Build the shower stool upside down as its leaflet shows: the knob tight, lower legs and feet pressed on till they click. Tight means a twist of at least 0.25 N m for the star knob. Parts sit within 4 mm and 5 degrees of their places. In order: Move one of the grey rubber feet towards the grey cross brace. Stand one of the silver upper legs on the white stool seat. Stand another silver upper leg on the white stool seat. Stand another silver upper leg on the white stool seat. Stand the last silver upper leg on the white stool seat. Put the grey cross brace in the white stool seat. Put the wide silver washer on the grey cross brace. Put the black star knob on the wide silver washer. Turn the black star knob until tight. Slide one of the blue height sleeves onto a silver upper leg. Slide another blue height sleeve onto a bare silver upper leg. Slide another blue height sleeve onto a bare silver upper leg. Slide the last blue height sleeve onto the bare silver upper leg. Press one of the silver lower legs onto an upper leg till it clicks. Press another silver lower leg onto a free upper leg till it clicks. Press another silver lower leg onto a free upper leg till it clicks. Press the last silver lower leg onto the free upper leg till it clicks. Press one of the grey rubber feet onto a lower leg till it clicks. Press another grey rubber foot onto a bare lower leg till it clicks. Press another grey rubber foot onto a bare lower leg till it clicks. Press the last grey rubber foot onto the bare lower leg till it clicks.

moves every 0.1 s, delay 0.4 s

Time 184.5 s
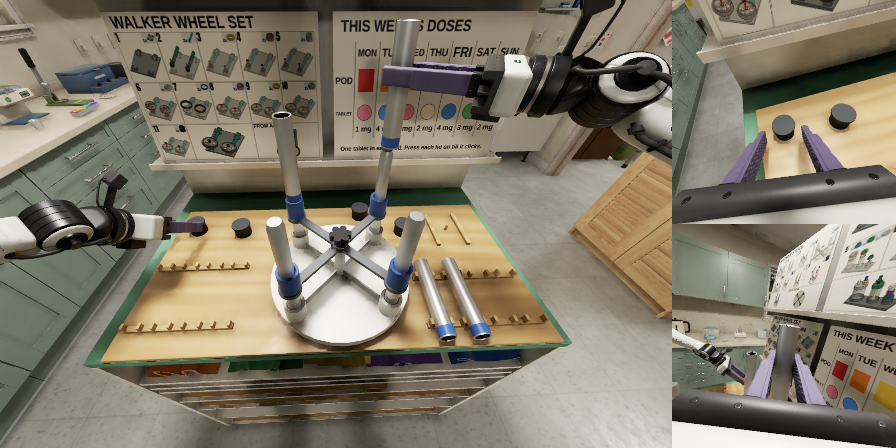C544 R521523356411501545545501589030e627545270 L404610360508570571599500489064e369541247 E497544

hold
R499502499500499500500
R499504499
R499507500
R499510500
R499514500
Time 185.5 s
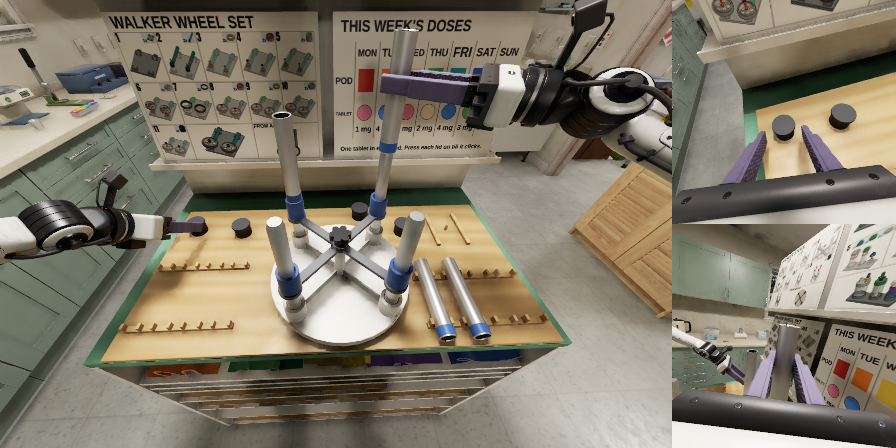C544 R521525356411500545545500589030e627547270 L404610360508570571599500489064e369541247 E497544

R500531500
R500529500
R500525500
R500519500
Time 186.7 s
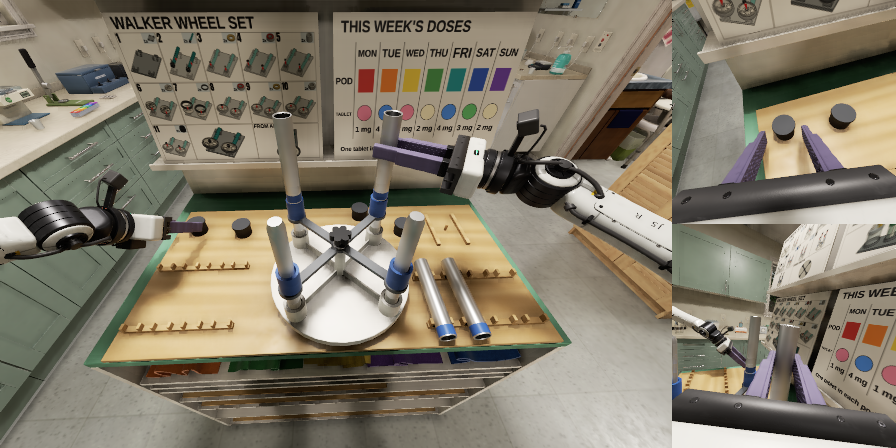C544 R521552356411499545545500589030e625562266 L404610361508570571599500489064e369541247 E497544

hold
hold
R500500500500499499519
hold
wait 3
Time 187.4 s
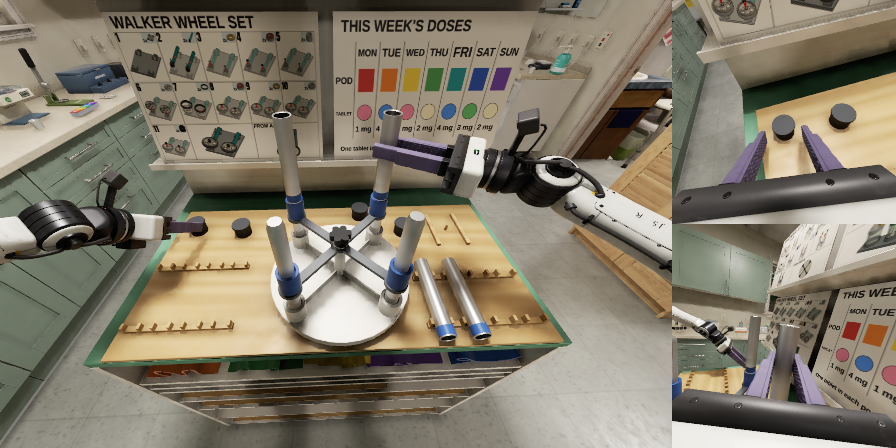C544 R521552356411500545545500589030e625562266 L404610360508570571599500489064e369541247 E497544

hold
R501501499
R504500497
R512500494
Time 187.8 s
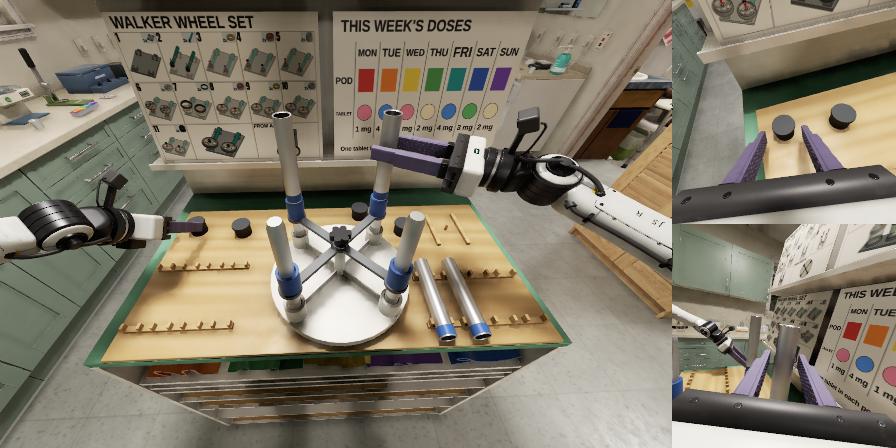C544 R521552356410500544544500590049e625562266 L404610361508570571599500489064e369541247 E497544

R522500490499501500500e513491482
R525502487497502498500
R523504488494503496500
R519508491490504494500
R515511493488505492500 L500500500
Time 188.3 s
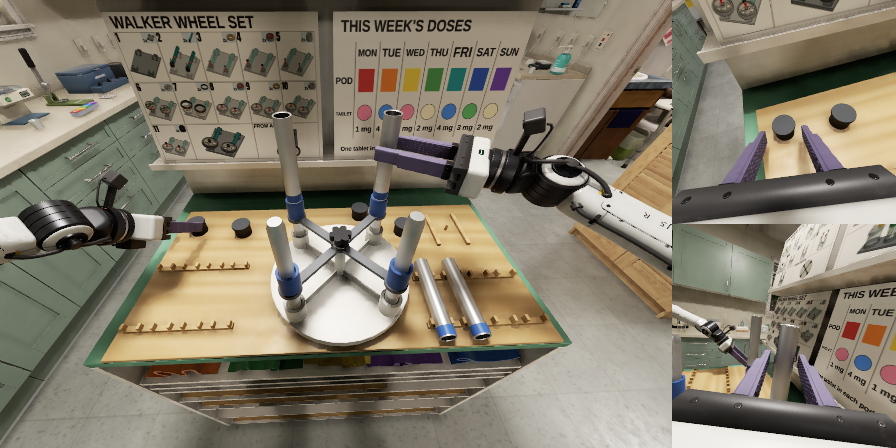C544 R525552354410501544544500590049e629560261 L404610360508570571599500489064e369541247 E497544

R513515494486506491500
R513517494486506491500
R513518494486506491500
R513520493485506491500
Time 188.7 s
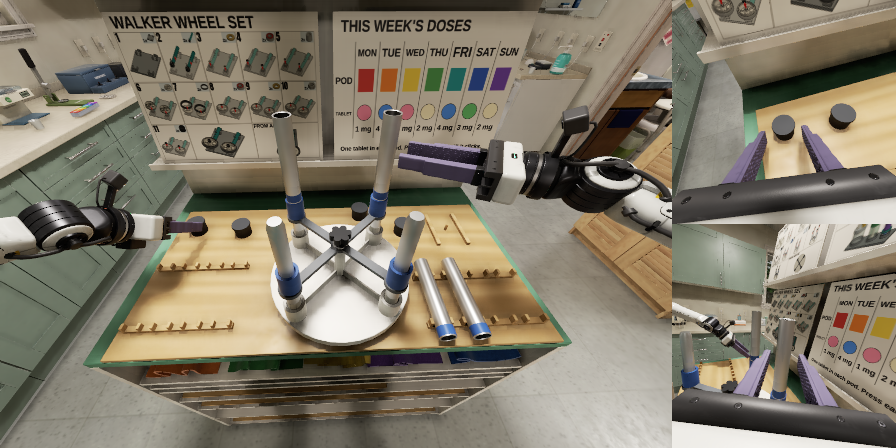C544 R535554349414512549550507587049e635550253 L404610360508570571599500489064e369541247 E497544

R513521493485507491500
R513521493486507490500
R512520493486506490500
R512520492486506491500
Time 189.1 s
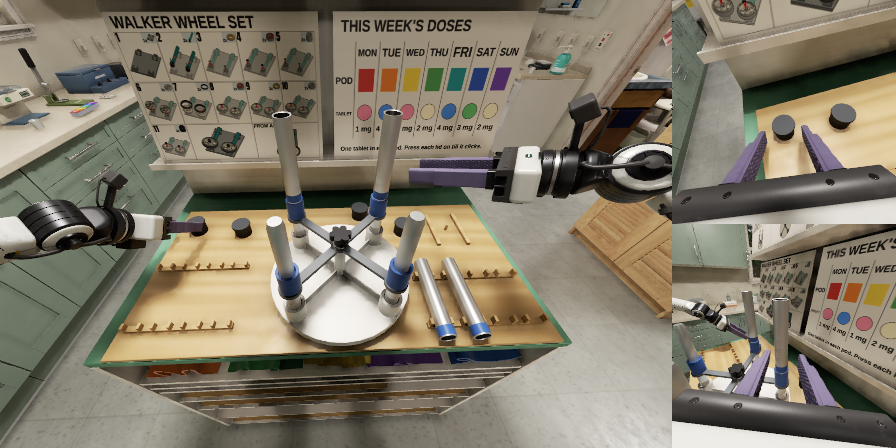C544 R539561347420531551558515580049e636544251 L404610360508570571599500489064e369541247 E497544

R513520492485507491500
R513520491485507491500
R512519492486506491500
R512519492486506490500
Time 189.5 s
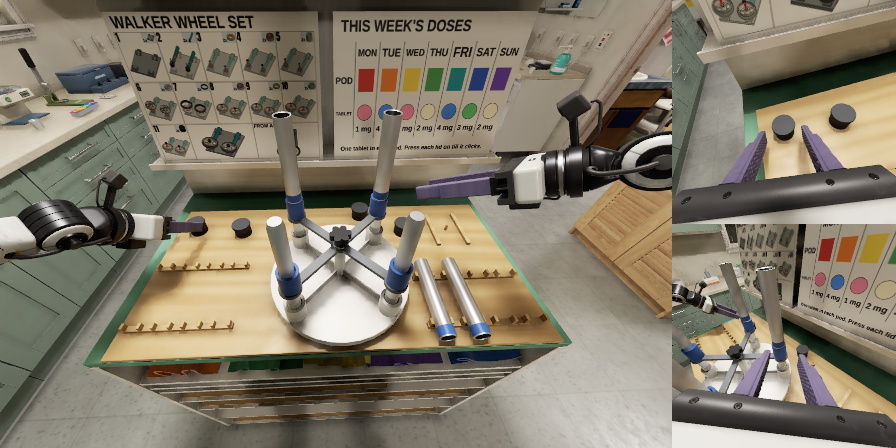C544 R546571343433556549569523568049e636541251 L404610360508570571599500489064e369541247 E497544

R513518491486507490500
R513518491486507491500
R512518491486506491500
R513518491486506490500
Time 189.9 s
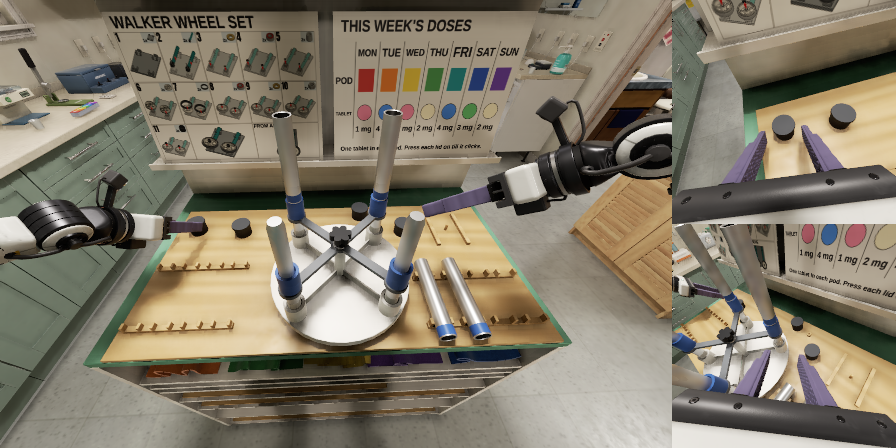C544 R551579340445572542578527557049e635541254 L404610360508570571599500489064e369541247 E497544

R512516490486506490500
R512516490486507491500
R512517490486507491500
R512517490486506491500
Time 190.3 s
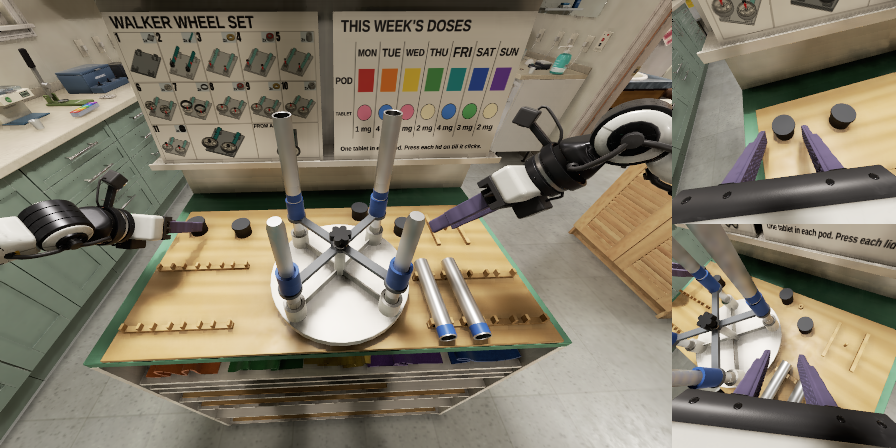C544 R557587336460586530587526543049e632541260 L404610360508570571599500489064e369541247 E497544

R511517490486506490500e488496519
R510516490486507490500e487496519
R509515490486507491500e487501517
R508516490486506491500
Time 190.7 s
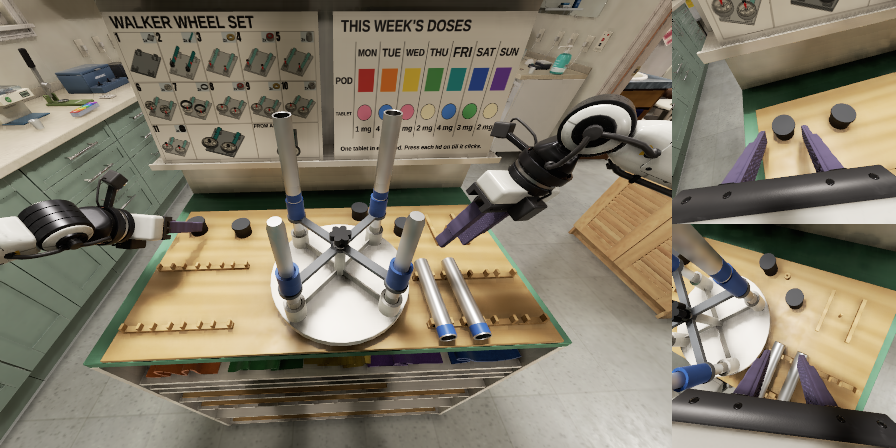C544 R563595331477597511594520527049e627541269 L404610360508570571599500489064e369541247 E497544

R507515491487506491500
R505514492488506492500
R503510494490504494500
R502506497494502496500
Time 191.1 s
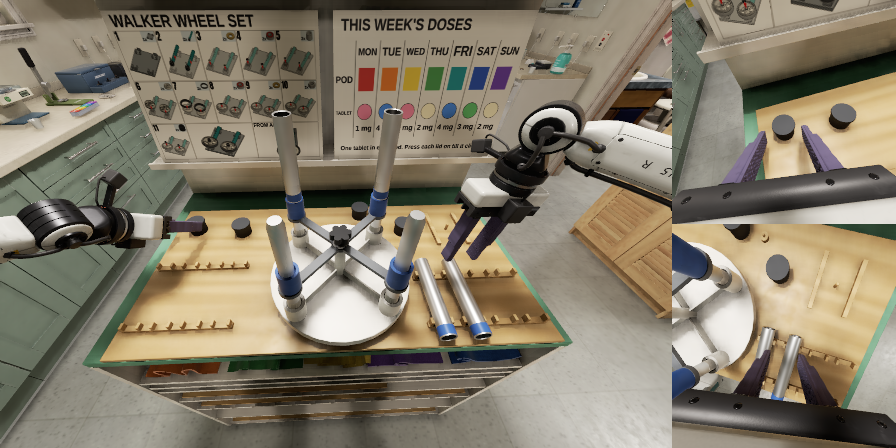C544 R567603327491599492599510514049e622541277 L404610361508570571599500489064e369541247 E497544

R501502499498501498500
hold
R500500500500500500500
hold
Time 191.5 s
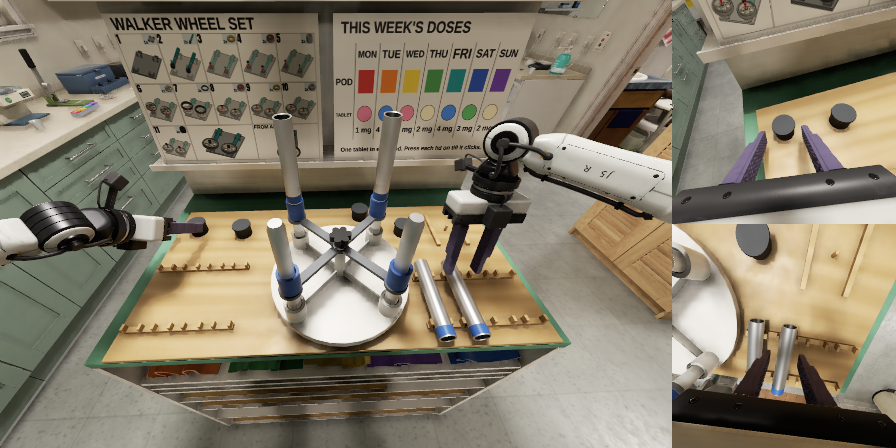C544 R569608324500597475600501506049e616543283 L404610360508570571599500489064e369541247 E497544

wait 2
R500504499
R500509498
R500517496
R500522494
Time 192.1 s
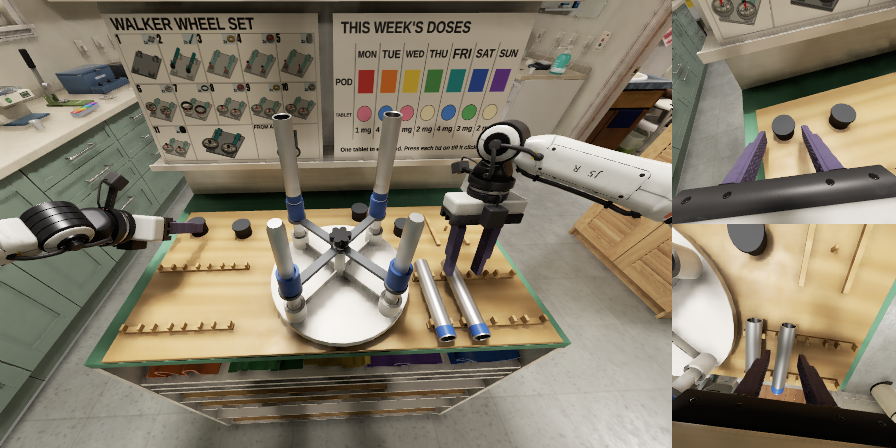C544 R569608324501597474600500505049e616543283 L404610360508570571599500489064e369541247 E497544

R500522494500501500500
R501517495500501500460
R501511497500500500460
R500506498500500500460
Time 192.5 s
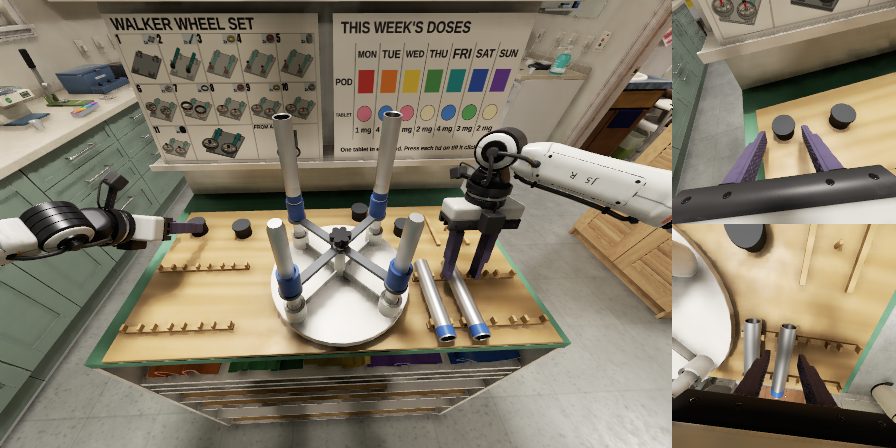C544 R569614322501597474600500505049e617546282 L404610360508570571599500489064e369541247 E497544

R500503499
R500501500500500500467
hold
hold
